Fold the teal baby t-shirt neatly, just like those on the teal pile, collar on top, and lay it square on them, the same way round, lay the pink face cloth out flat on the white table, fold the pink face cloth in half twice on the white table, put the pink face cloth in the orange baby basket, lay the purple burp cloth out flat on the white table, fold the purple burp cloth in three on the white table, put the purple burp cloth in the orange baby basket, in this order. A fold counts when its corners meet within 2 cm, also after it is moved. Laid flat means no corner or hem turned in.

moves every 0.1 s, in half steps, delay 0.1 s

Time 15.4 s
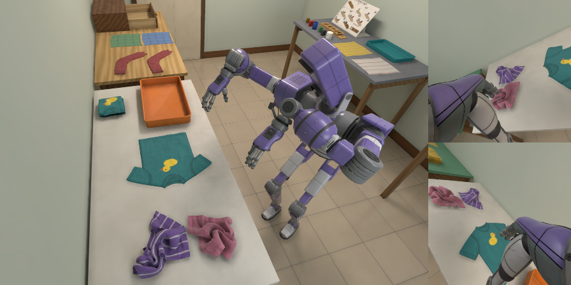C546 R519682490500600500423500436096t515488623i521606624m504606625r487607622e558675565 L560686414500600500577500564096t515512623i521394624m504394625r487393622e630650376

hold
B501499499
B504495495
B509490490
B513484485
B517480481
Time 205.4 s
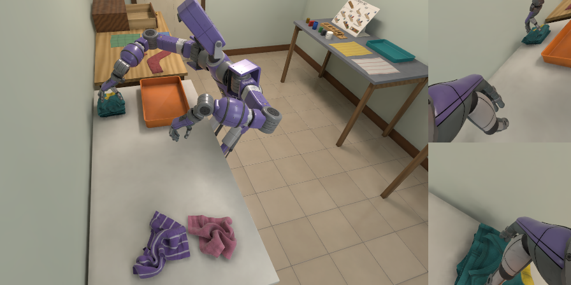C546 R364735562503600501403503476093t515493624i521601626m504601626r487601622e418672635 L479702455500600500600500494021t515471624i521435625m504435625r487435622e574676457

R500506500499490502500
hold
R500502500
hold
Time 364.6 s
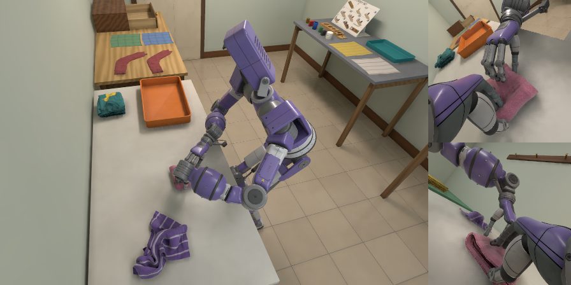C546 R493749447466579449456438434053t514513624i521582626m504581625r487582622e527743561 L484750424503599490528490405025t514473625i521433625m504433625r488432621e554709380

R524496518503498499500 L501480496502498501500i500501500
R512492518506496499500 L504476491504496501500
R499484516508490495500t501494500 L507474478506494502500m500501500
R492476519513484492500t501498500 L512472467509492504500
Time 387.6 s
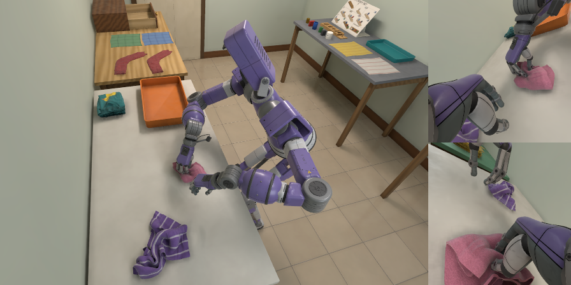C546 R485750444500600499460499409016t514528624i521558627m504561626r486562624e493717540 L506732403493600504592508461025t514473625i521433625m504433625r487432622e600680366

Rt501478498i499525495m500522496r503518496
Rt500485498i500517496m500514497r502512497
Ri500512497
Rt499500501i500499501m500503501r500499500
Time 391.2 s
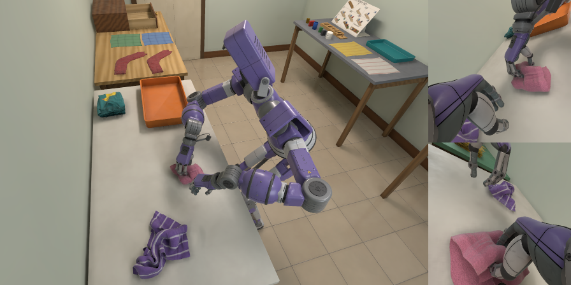C546 R485748444500600500460501408032t515523624i521567625m504572625r488565622e493716539 L506732403493600504592508461025t514473625i521433625m504433625r487432622e600680366

R500482500
R500482500499500502500
R502482501
R501482503496500502500t500495500i500509500m500504500r500511500
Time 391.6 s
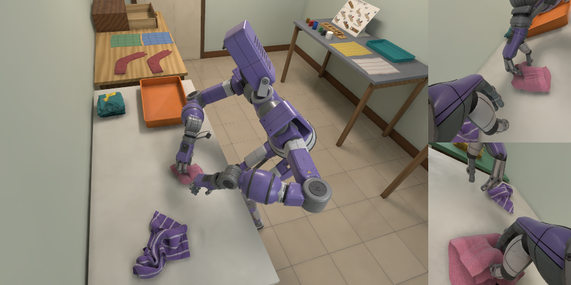C546 R485745444500600500460500408032t515523624i521567625m504572625r488565622e492714539 L506732403493600504592508461025t514473625i521433625m504433625r487432622e600680366

R501482503494500501500t500489500i500515500m500509500r500517500
R502484504494500501500t500484500i500519500m500514500r500516500
R502484504493500503500t500487500i500514500m500512500r500514500
R502484504492500505500r500509500
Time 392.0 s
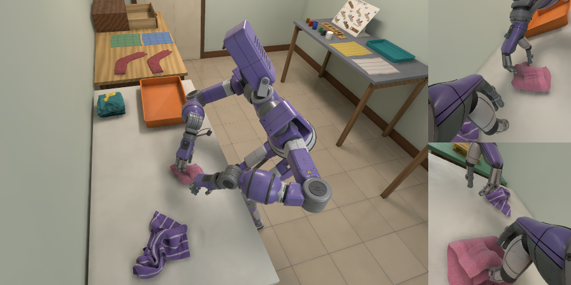C546 R485741444499600497460497408052t515513624i521581625m504581625r488580622e491714540 L506732403493600504592508461025t514473625i521433625m504433625r487432622e600680366

R504482505491500503500
R503484507491500503500
R501488506493500503500
R501490503496500502500
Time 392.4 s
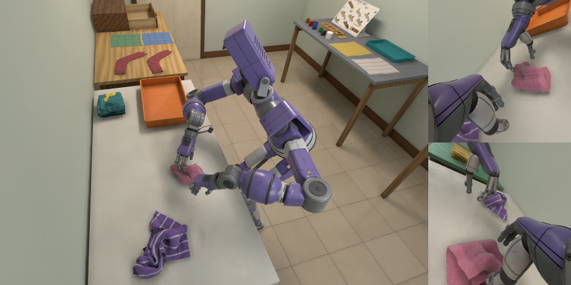C546 R486737445496599491460490409067t515506624i521588625m504588625r488589622e492714544 L506732403493600504592508461025t514473625i521433625m504433625r487432622e600680366

R501492503496500502500
hold
hold
hold
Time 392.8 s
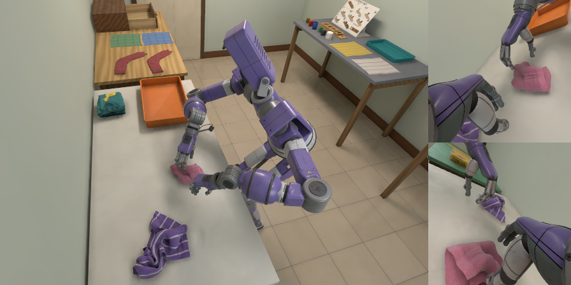C546 R486736446494599488461487409068t515506624i521588625m504588625r488589622e492714545 L506732403493600504592508461025t514473625i521433625m504433625r487432622e600680366

R503500495501496498500t500508501i500495500m500494501r500495500 L499500497
R505500492504494498500t500514501i500489500m500489501r500489500 L502500497502500501500
R509500487509490497500i500488500m500488500r500488500 L503500495
R511500483513486494500t500503500i500499500m500499500r500494500 L504500493
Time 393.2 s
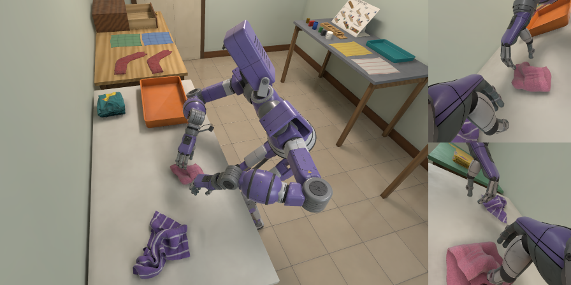C546 R486736445496599490463489408051t515515625i521581626m504580626r488581622e492714544 L506732402493600505592509461025t514473625i521433625m504433625r487432622e601680366

R513500480516482494500t501513498i499493499m500496499r500496500 L504500491499502502500
R514500478518480495500t500501500i500496500m500497500 L505498489
R515500477518480495500t501507498i500493499m500495499 L508498488501502503500
R515502477518480495500t500496500i500500501m500498500 L509498487501502503500
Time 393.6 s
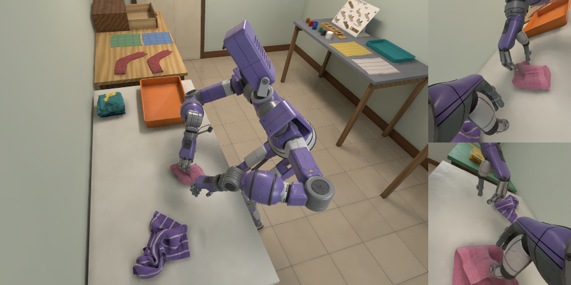C546 R489736441500600501475501403037t515523624i521574625m504575625r488576622e489710536 L507732400492600504591509460025t514473625i521433625m504433625r487432622e602678366

R514502478518480498500i500501500 L508498484501504503500
R511502479518480498500 L508496484501504503500
R510502480518480498500 L508496484501504503500
R510502480518480498500 L509496482502504501500
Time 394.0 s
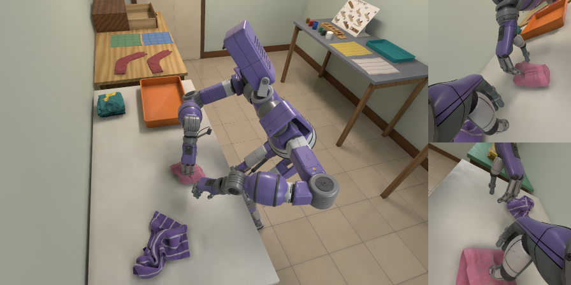C546 R492736437502599515490515402039t515520624i521574625m504574625r488575622e488706526 L508731397489599505590512457025t514473625i521433625m504433625r487432622e605675367

R510502480517480499500 L510496480502506501500
R510502480519480500500 L510496480501506503500
R510506480518480502500 L509496482501506503500
R508506481518480502500 L510494480502506504500
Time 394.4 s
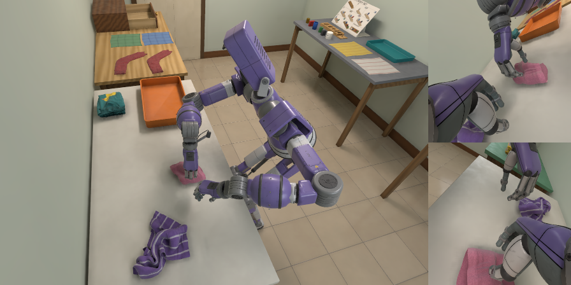C546 R494737433499596528504528404039t515520624i521574625m504574625r488575622e489701516 L510731393488599506588513454025t514473625i521433625m504433625r487432622e608673368

R508512481521476501500e510472447 L512492474502506504500
R508518481521476504500e510466447 L514490471502508504500
R506528483521476504500e513466451 L515490469502510504500
R505536484518478505500e515474455 L513490473502510504500
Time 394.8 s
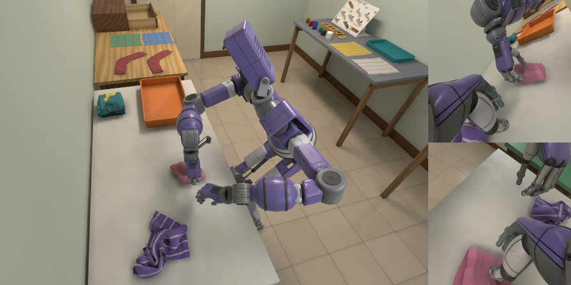C546 R496740430491591541519542411039t515520624i521574625m504574625r488575622e491696505 L513729388486599509585516449025t514473625i521433625m504433625r487432622e610670369

R502540489512486503500e512484470 L508492481502508501500
R501544496507492504500e509500482 L505496489
R497536505502498501500e503512499 L502500497500502500500
R498528511e498514511
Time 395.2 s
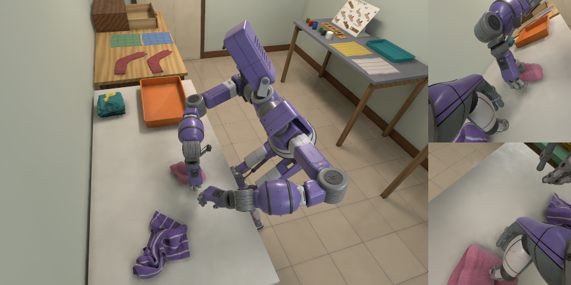C546 R496748428485586548526550418039t515520624i521574625m504574625r488575622e493692498 L515728385485598510582518446025t514473625i521433625m504433625r487432622e612669369

R496518517
R496508517
hold
hold
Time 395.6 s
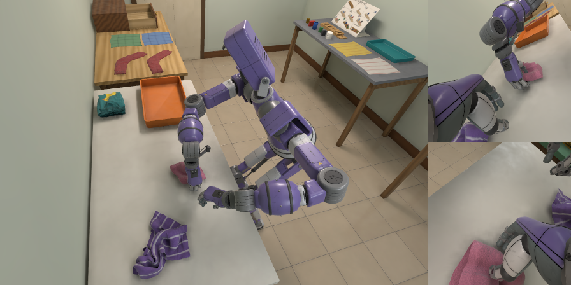C546 R495751431485587548526550417039t515520624i521574625m504574625r488575622e492694501 L515728385485598510582518446025t514473625i521433625m504433625r487432622e612669369

R500500500
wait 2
R499500502498500499500
R499500502496500499500
R498500503491500499500
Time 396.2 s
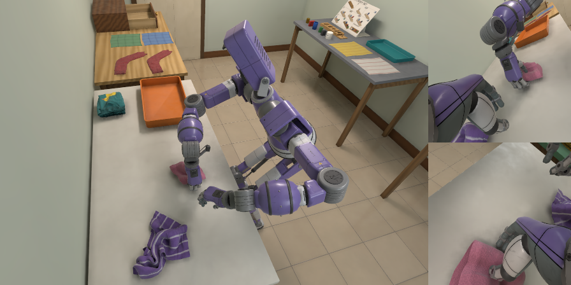C546 R495751432486587547526549417039t515520624i521574625m504574625r488575622e492695501 L515728385485598510582518446025t514473625i521433625m504433625r487432622e612669369

R498502506489500498500
R497502508486500496500
R497502505486500496500
R497502505486500496500
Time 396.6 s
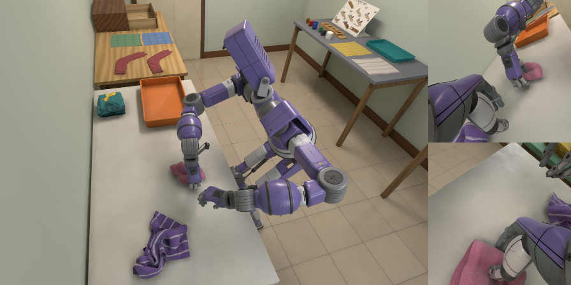C546 R495752432487591539527541413039t515520624i521574625m504574625r488575622e490696506 L515728385485598510582518446025t514473625i521433625m504433625r487432622e612669369

R498504506488500497500
R498502506491500496500
R498502503495500497500t500499501
R500502500497500498500
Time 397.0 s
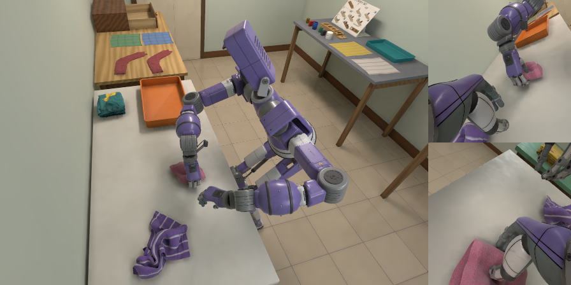C546 R494752433490594532528534410039t515520624i521574625m504574625r488575622e489699512 L515728385485598510582518446025t514473625i521433625m504433625r487432622e612669369

hold
hold
hold
Rt500501500
hold
hold
R499502502
Rt501501499
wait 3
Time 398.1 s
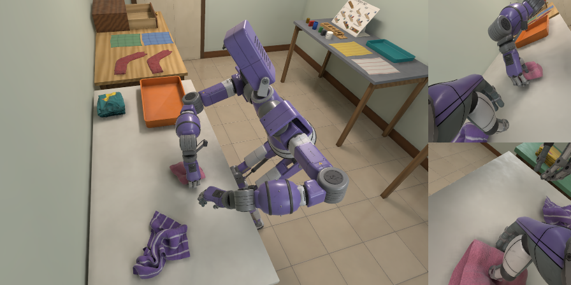C546 R494752433490595531528533410040t515519624i521574625m504574625r488575622e489699513 L515728385485598510582518446025t514473625i521433625m504433625r487432622e612669369

Rt500501500
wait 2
Rt500504500i500496500m500495500r500495500
hold
R500502500t500504500i500496500m500495500r500495500
Rt500504500i500496500m500495500r500495500
Ri500496500m500495500r500495500
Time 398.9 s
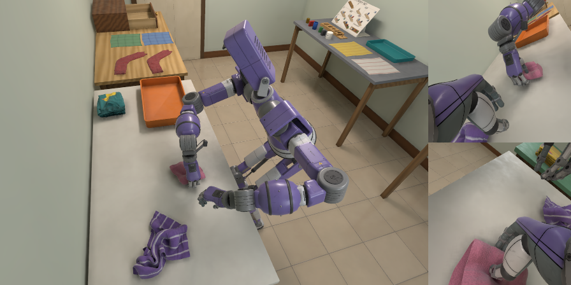C546 R494752433490594531528533410033t515521624i521571625m504569625r488570622e489699513 L515728385485598510582518446025t514473625i521433625m504433625r487432622e612669369

R500502500t500504500i500496500m500495500r500494500
Rt500504500i500496500m500495500r500494500
Rt501505500i500496500m500495500r500494500
R500502500t501505500i500496500m500495500r500494500
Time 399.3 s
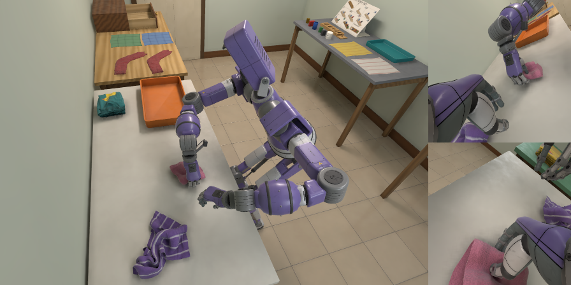C546 R494753433490594531528533410026t514524624i521566625m504563625r488564622e489699513 L515728385485598510582518446025t514473625i521433625m504433625r487432622e612669369

Rt501506500i500496500m500495500r500494500
Rt500506500i500496500m500495500r500494500
Rt500507500i500496500m500495500r500494500
Rt500507500i500496500m500495500r500494500
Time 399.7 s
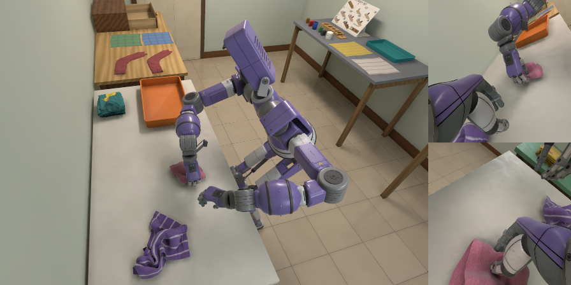C546 R494753433490594531528533410016t515527625i521561625m504557626r488556622e489700513 L515728385485598510582518446025t514473625i521433625m504433625r487432622e612669369

R500504500t500508499i500495500m500494499r500494499
Rt500504499i500495500m500493499r500494499
R500502500i500495500m500493499
Ri500495500m500493499
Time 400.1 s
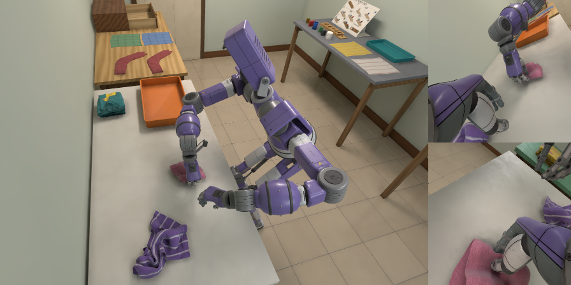C546 R494753433490595531528533410010t515529625i521556626m504553626r488549622e489700513 L515728385485598510582518446025t514473625i521433625m504433625r487432622e612669369

Ri500494500
Ri500494499
Rt501512497m501495497
Rt502525492i499490495m501491495
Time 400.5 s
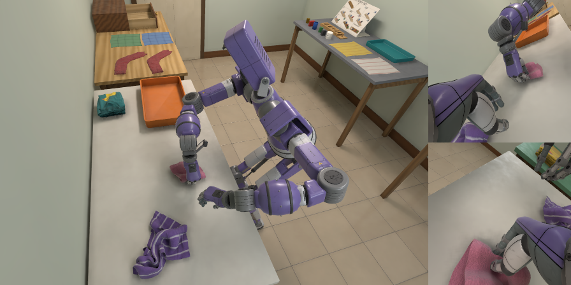C546 R494753433490595531528533410007t515528625i521550626m503550627r488547621e489700513 L515728385485598510582518446025t514473625i521433625m504433625r487432622e612669369

Rt504536486i498484492m502488493
Rt504538483i498482491m502487493
hold
hold
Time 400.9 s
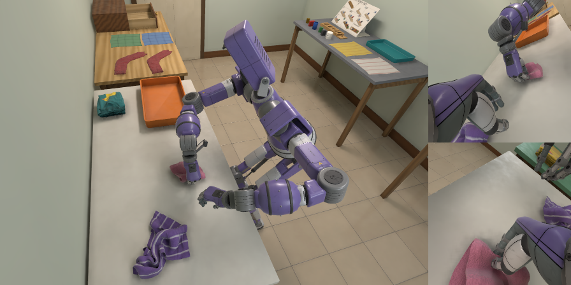C546 R494753433490595531528533410001t515533625i521549625m502549626r488547621e489700513 L515728385485598510582518446025t514473625i521433625m504433625r487432622e612669369

R499504502t504536483i499481490
hold
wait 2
R500494500
R499490502498500499500
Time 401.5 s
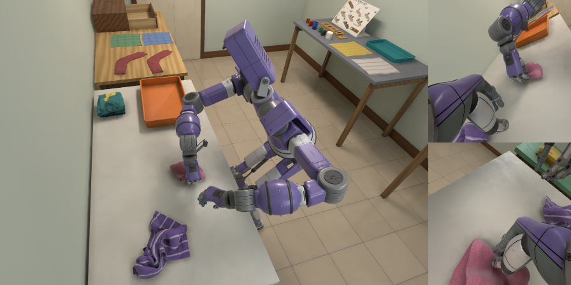C546 R494753433490595531528533410001t515533624i521549625m503549626r488547621e489700513 L515728385485598510582518446025t514473625i521433625m504433625r487432622e612669369

R499484502496500499500
R499480502494500498500
R499476502494500498500
R499474502494500498500
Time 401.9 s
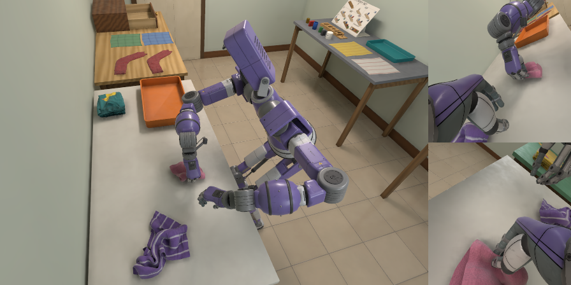C546 R494749434491595528529530409001t515534624i521549625m503549626r488547621e488699514 L515728385485598510582518446025t514473625i521433625m504433625r487432622e612669369

R499472504494500498500
R499472504493500496500
R498472506493500496500
R498474506492500497500
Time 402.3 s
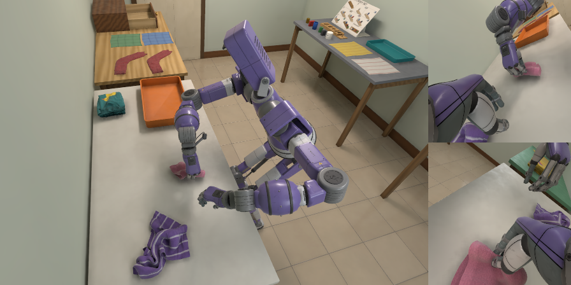C546 R494743434493597524529525408001t515534624i521550625m503549626r488547621e487698517 L515728385485598510582518446025t514473625i521433625m504433625r487432622e612669369

R496476509494500498500
R496474509492500497500
R495474511492500497500
R497476512492500497500
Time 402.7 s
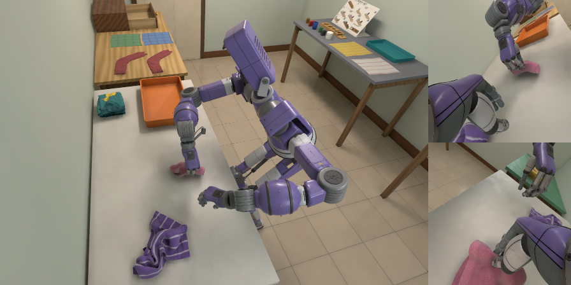C546 R493738436494598518529519406001t515534624i521550625m503549626r488547621e486697521 L515728385485598510582518446025t514473625i521433625m504433625r487432622e612669369

R496476514494500498500
R496474514494500498500
R497474512492500497500
R497476512492500497500
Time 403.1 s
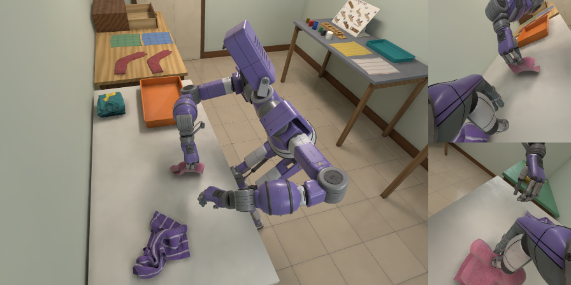C546 R493733438495599513530514406001t515534624i521550625m503549626r488547621e485696526 L515728385485598510582518446025t514473625i521433625m504433625r487432622e612669369

R497476512495500497500i498480490
R497474512495500497500e495486518
R499474509494500498500
R497474508
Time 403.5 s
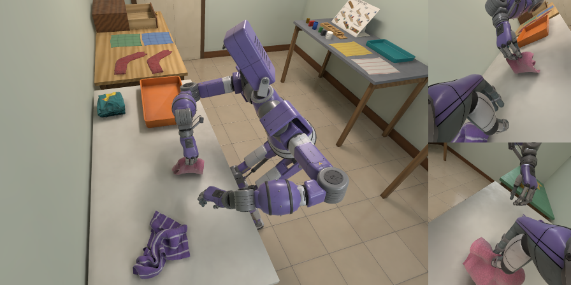C546 R492728441497600509530509405001t515534624i521550625m503549627r488547621e484695530 L515728385485598510582518446025t514473625i521433625m504433625r487432622e612669369

R497474508497500498500
R497472508495500497500
R497474508
R497474508496500499500
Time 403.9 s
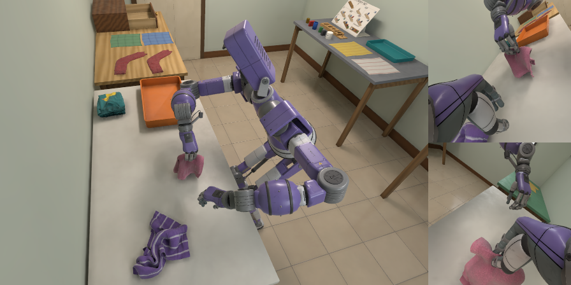C546 R492722442499600505530505405001t515534624i521550625m503549627r488547621e484693532 L515728385485598510582518446025t514473625i521433625m504433625r487432622e612669369

R498474506496500499500
R498474506496500499500
R498474506497500498500
R498474506497500498500
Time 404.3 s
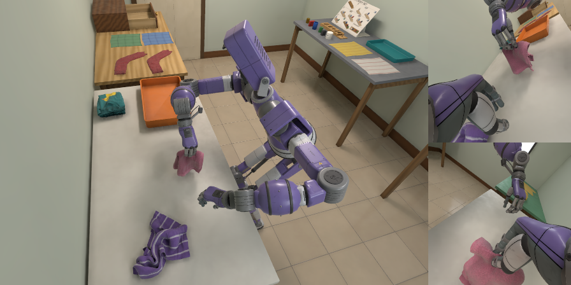C546 R491717443499600502530502405000t515534624i521550625m503549627r488547621e483691534 L515728385485598510582518446025t514473625i521433625m504433625r487432622e612669369

R498476503
R498478503497500501500
R498484503
R499490502t504535484
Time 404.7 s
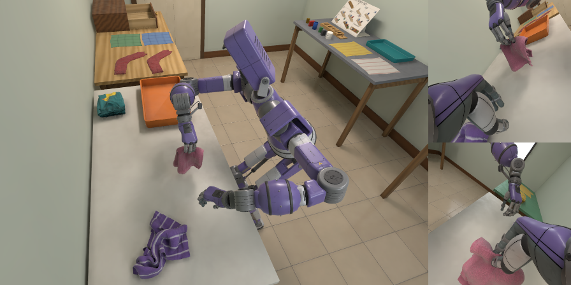C546 R491712444500600500530500405000t515534624i521550625m503549627r488547621e483690535 L515728385485598510582518446025t514473625i521433625m504433625r487432622e612669369

R500494500
hold
hold
Ri497479490
